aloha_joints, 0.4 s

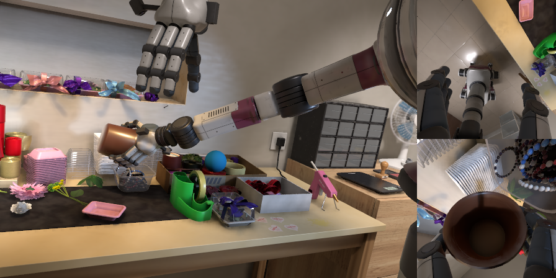R joints 62 41 92 48 -34 14 156, 798 -454 149, 94 -8 -34, -24 56 -79, 99, tips 0 -61 145, 23 58 146, 0 56 147, -23 54 146. L joints 123 2 68 88 124 74 -15, 456 -67 383, 0 0 -100, 0 -100 0, 126, tips 0 76 145, 23 -74 147, 0 -74 147, -23 -74 147. Torso joints 279. Camera 213 461 413, 31 -93 -20, -93 -34 14
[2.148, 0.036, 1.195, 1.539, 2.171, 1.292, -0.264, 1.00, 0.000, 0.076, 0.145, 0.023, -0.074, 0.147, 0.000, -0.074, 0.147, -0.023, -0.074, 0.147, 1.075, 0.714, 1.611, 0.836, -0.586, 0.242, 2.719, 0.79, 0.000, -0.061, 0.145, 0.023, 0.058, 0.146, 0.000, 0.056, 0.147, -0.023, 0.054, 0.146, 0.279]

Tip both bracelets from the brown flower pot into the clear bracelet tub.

[2.148, 0.037, 1.195, 1.541, 2.170, 1.291, -0.263, 1.00, 0.000, 0.076, 0.145, 0.023, -0.074, 0.147, 0.000, -0.074, 0.147, -0.023, -0.074, 0.147, 0.996, 0.716, 1.795, 0.829, -0.566, 0.199, 2.734, 0.67, 0.000, -0.044, 0.146, 0.023, 0.047, 0.148, 0.000, 0.045, 0.148, -0.023, 0.044, 0.147, 0.279]
